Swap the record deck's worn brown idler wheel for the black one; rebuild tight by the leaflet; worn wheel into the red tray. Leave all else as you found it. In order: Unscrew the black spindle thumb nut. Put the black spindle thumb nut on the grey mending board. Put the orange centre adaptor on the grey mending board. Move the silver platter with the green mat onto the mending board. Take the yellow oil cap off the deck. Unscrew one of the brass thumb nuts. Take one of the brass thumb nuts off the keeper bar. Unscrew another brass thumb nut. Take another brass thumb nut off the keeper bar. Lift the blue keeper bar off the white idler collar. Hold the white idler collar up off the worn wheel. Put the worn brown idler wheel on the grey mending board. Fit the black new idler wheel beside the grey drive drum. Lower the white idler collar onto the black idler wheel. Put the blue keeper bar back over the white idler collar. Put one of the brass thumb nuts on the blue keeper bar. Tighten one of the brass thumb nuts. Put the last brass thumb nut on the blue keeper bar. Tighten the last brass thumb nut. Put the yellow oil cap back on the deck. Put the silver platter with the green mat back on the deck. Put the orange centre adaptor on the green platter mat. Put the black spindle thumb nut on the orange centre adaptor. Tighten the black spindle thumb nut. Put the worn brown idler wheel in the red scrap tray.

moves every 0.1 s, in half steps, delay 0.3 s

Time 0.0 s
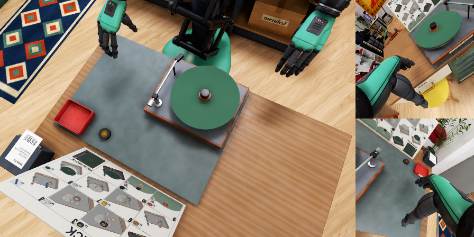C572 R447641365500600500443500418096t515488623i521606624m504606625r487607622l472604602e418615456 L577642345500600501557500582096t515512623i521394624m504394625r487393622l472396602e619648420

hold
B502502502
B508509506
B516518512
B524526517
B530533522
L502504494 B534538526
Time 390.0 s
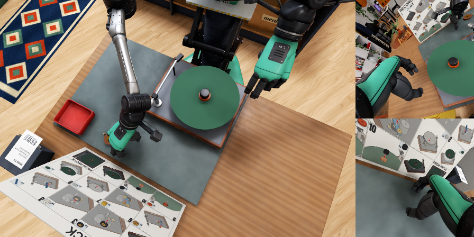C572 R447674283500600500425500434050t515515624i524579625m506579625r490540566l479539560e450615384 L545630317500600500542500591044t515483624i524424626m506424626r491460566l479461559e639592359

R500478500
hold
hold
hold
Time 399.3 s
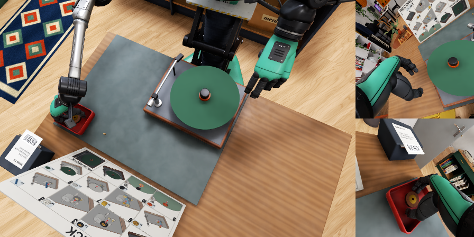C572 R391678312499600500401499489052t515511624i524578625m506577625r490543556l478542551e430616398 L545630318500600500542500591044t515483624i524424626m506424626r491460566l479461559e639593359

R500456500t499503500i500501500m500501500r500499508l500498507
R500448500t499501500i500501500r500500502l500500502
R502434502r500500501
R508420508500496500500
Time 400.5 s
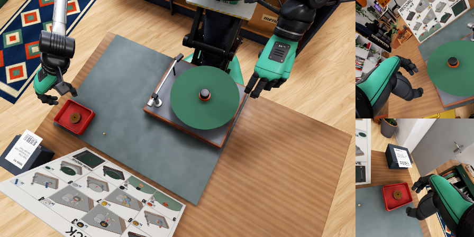C572 R402644321499600500406499465048t515515624i524578625m506578625r490540566l479539559e418600417 L545630318500600500542500591044t515483624i524424626m506424626r491460566l479461559e639593359

R516490513502488498500
R506496504
hold
hold
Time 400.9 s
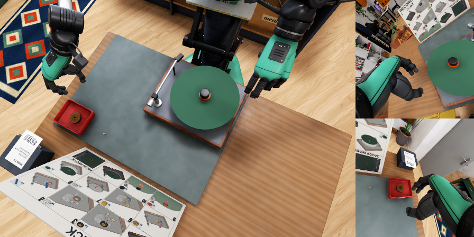C572 R410639327499600500414499449048t515515624i524578625m506578625r490540566l479539559e415599424 L545630318500600500542500591044t515483624i524424626m506424626r491460566l479461559e639593359

hold
hold
hold
hold
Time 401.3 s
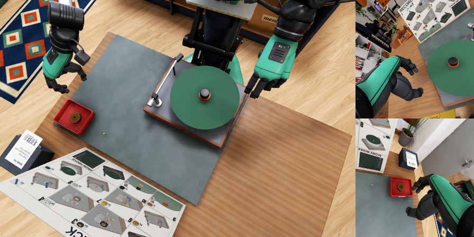C572 R410639327499600500415499448048t515515624i524578625m506578625r490540566l479539559e415599424 L545630318500600500542500591044t515483624i524424626m506424626r491460566l479461559e639593359

hold
hold
hold
hold
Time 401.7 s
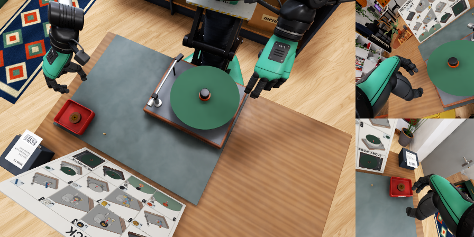C572 R410639327499600500415500448048t515515624i524578625m506578625r490540566l479539559e415599424 L545630318500600500542500591044t515483624i524424626m506424626r491460566l479461559e639593359

hold
hold
hold
hold
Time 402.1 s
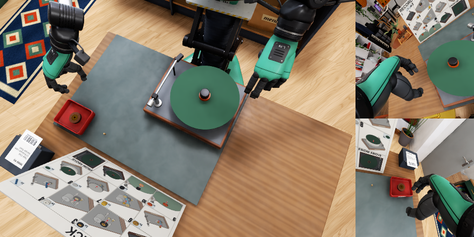C572 R410639327499600500415500448048t515515624i524578625m506578625r490540566l479539559e415599424 L545630318500600500542500591044t515483624i524424626m506424626r491460566l479461559e639593359

done
